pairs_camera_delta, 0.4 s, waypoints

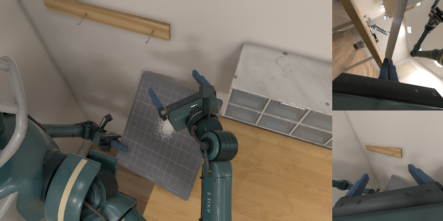R 21 -64 717, -41 -65 64, 90 -40 17, 110. L -156 146 1113, 83 30 -47, -48 -4 -88, 0. Camera 1060, -3 -49 -87

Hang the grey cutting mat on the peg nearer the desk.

L: position x=-10 y=-97 z=+14 rotation rx=+24.6 ry=+7.0 rz=-9.2 grip=-1
